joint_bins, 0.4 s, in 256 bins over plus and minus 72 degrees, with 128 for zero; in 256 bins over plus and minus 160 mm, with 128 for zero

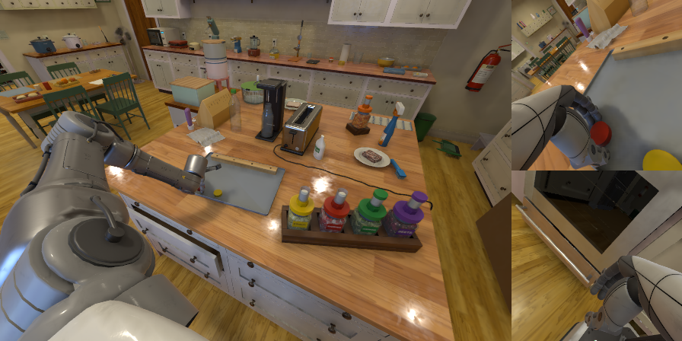R joints 0 16 -73 20 -129 43 1, -20 -318 472, 0 0 -100, -93 -37 0, 30, tips 15 28 134, 25 74 135, 6 74 135, -11 74 131. L joints 44 84 -92 96 34 -53 127, 524 656 934, 0 0 -100, -40 -92 0, 48, tips 13 -19 134, 25 -83 136, 7 -83 135, -11 -43 71. Torso joints 895. Base. Head 35 40. Camera 122 51 1604, 63 44 -65, 57 -82 0

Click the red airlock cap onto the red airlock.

128 128 128 128 128 128 128 73 128 128 128 128 128 128 128 128 128 128 128 128 128 128 128 128 128 128 128 93 129 125 128 128 133 128 128 132 129 128 128 128 128 128 128 128 128 128
